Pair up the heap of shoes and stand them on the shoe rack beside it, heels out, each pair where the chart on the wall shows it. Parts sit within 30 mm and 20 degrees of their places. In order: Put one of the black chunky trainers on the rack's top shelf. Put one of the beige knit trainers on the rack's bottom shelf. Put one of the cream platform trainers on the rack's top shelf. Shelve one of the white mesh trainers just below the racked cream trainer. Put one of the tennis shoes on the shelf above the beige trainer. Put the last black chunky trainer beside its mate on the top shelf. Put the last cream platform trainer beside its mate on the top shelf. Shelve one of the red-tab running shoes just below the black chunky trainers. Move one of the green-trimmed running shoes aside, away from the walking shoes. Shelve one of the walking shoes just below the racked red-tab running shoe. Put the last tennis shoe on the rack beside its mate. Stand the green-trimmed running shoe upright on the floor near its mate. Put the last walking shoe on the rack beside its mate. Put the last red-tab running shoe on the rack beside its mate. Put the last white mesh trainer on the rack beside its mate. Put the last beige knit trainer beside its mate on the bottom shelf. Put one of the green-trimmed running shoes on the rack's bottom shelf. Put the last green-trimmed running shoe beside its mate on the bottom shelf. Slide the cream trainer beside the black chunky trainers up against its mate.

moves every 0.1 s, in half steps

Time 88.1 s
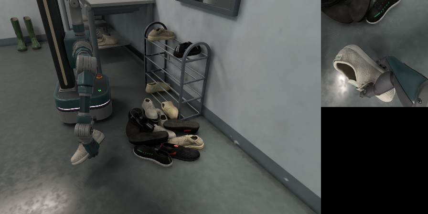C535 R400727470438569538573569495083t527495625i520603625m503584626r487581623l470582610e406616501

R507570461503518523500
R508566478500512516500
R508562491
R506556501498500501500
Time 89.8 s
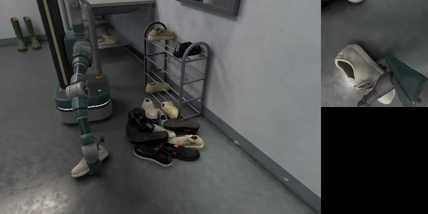C535 R401749464434560545563577490096t525474617i520603625m503584626r487580623l470581611e391649499

R498498501
hold
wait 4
R497496503
hold
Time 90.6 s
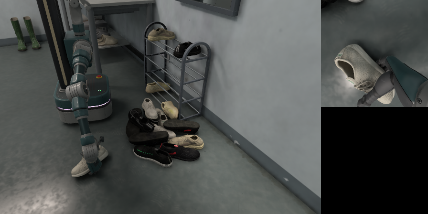C535 R401749464434560545563577490096t526477618i520603625m503584626r487580623l470581611e391649499

hold
hold
R515496493
R530492483
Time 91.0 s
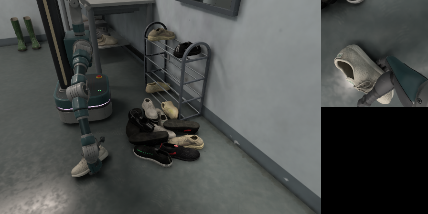C535 R402749463434560545563577490096t526477618i520603625m503584626r487580623l470581611e391651499

R539488479
R528490487
R514494499e536552532
hold
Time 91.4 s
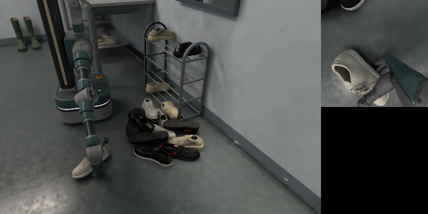C535 R407747460434560545563577489096t526477618i520603625m502584626r487580623l470581611e398663506

hold
hold
hold
R506496495495500494500e485478481
R518494488491500486500e473456473
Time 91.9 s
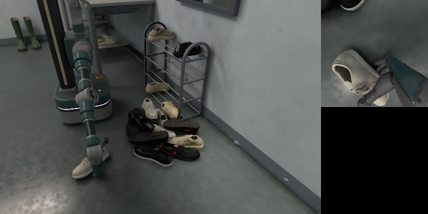C535 R408748459435561545564576489096t526477618i520603625m502584626r487580623l470581611e398662505

R523482484489500483500t499500500
R528468487489500483500t497499500
R527444496489500486500t496499500
R526428510492500491500
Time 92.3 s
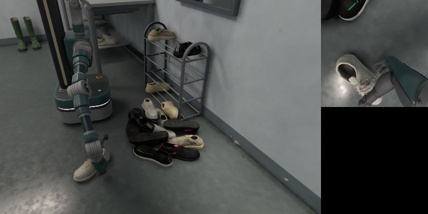C535 R414742456442571539572568484096t523476618i520603625m503583626r487580623l470581611e394644498

R523418522
R519420526500502497500
R512446518
R503478507t499499500
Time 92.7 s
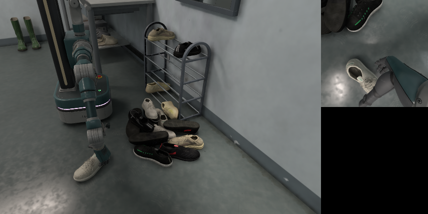C535 R418728461443573538573566483096t522476618i520603625m503583626r487580623l470581611e405621500

hold
R498498501
R499500508t494512504i501500500m501519499r501521499l502520493
R504508540496498498500t494509503i501505498m501524498r501524499l503522492
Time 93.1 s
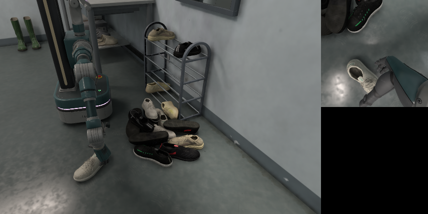C535 R419727462444573539573566483096t519479620i521603625m503588627r487586623l470586609e405621500

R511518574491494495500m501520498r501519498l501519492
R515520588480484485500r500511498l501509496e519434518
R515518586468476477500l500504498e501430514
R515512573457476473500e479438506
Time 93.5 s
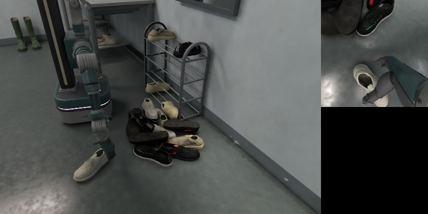C535 R421731475447580526579558482096t515486622i521608623m504608625r488607621l472606601e409608503

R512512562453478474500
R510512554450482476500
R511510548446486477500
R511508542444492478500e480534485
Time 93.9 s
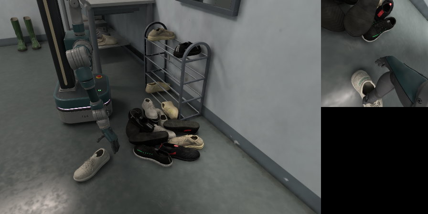C535 R423734486462591484591533476096t515486622i521608623m504608625r488608621l472606601e398603501

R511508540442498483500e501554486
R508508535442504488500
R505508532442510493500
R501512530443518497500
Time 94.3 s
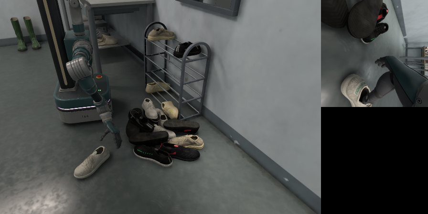C535 R425736493470580449593513465096t515486622i521608623m504608625r488608621l472606601e399618498

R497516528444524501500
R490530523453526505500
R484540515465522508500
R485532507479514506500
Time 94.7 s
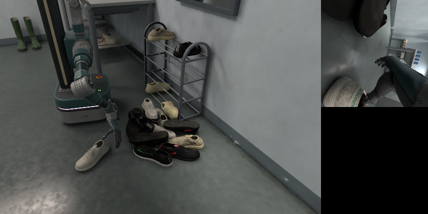C535 R424740497458559432585501448096t515486622i521608623m504608625r488608621l472606601e399645500

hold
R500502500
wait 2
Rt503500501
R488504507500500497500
